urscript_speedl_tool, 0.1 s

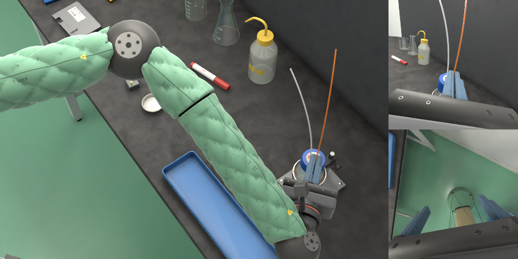R -315 817 184, 0 100 0, -34 0 -94, 110. L 226 1017 548, 30 10 95, 95 -1 -30, 2. Camera 2007, -3 85 53, 100 4 0

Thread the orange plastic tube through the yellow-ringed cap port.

speedl(in_tool([0.000, 0.000, 0.000, 0.00, 0.00, 0.00]), a=5) # right
rq_move(0) # right
speedl(in_tool([0.000, 0.000, 0.000, 0.00, 0.00, 0.00]), a=5) # left
rq_move(249) # left
